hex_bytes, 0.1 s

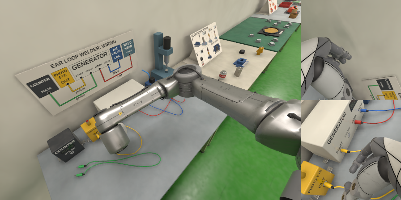R -248 559 341, -75 65 16, 51 40 76, 10, tips 17 32 122, 18 69 124, 7 47 80, -11 43 71. L -457 229 -37, 12 13 98, 90 -44 -5, 104, tips 9 10 133, 25 -112 135, 6 -113 135, -11 -113 131. Base. Camera 704, -5 71 70, 100 7 0

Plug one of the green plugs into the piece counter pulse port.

800800800800800800E6A8008008008008008008008008008008008008008008008008008000008008008008008008008008008008008008007FF8F1800
